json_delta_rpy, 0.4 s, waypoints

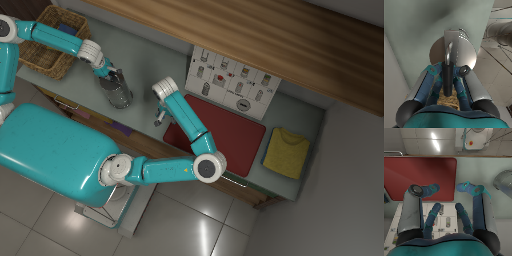R 328 -318 269, 1 0 -100, 71 70 1, 47, tips 0 -30 123, 30 0 123, 0 30 124, -30 0 123. L 404 18 228, 15 0 -99, -68 -72 -11, 0, tips 0 5 123, 8 0 125, 0 -7 123, -8 0 124. Base. Camera -44 -583 1330, 31 14 -94, 40 -92 0

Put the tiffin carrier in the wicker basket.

{"right": {"position": {"x": 0.1, "y": 0.2, "z": 0.0}, "thumb": {"thumb_x": 0.0, "thumb_y": 0.0, "thumb_z": 0.1}, "index": {"index_x": 0.3, "index_y": 0.0, "index_z": 0.1}, "middle": {"middle_x": 0.0, "middle_y": 0.1, "middle_z": -0.1}, "ring": {"ring_x": -0.8, "ring_y": 0.0, "ring_z": -0.3}}, "left": {"position": {"x": 1.4, "y": 0.4, "z": 1.1}, "rotation": {"roll": -0.2, "pitch": -3.1, "yaw": 0.0}, "thumb": {"thumb_x": 0.0, "thumb_y": -4.3, "thumb_z": -2.4}, "index": {"index_x": -7.0, "index_y": 0.0, "index_z": -4.0}, "middle": {"middle_x": 0.0, "middle_y": 5.4, "middle_z": -2.6}, "ring": {"ring_x": 6.0, "ring_y": 0.0, "ring_z": -4.0}}}
